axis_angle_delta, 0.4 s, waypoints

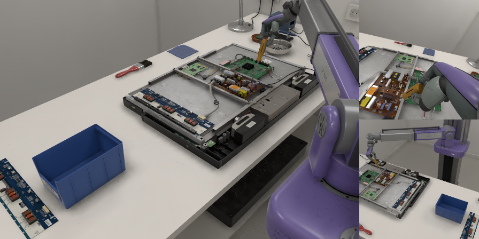R 626 -549 1031, -4 45 -89, 98 -14 -12, 2, tips 16 30 121, 16 63 122, 7 32 70, -8 29 64, -17 30 57. Camera -45 626 1596, 57 -56 -59, -71 -70 -2

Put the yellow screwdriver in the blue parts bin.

position: -0.2 1.1 0.7; gripper: 0.0; thumb: 0.4 3.1 -1.6; index: 0.6 -3.1 -1.3; middle: 0.0 0.0 0.1; ring: 0.0 0.0 -0.1; little: 0.1 0.0 0.1
